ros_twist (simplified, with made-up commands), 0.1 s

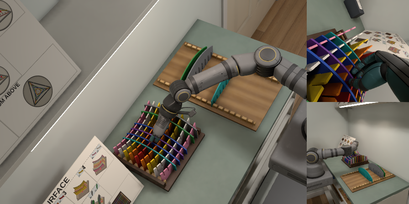R 565 298 99, 31 8 -95, -3 100 7, 11, tips 12 27 104, 18 51 105, 4 52 105. Base. Camera 9 821 1453, 40 -39 -83, -82 -55 -14

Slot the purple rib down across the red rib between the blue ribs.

twist: {linear: {x: 0.000, y: 0.000, z: 0.000}, angular: {x: 0.00, y: 0.00, z: 0.00}}
gripper: {position: 0.012}
thumb: {thumb_x: 0.000, thumb_y: 0.000, thumb_z: 0.000}
index: {index_x: 0.000, index_y: 0.000, index_z: 0.000}
middle: {middle_x: 0.000, middle_y: 0.000, middle_z: 0.000}
cmd_vel: {linear: {x: 0.000, y: 0.000}, angular: {z: 0.00}}
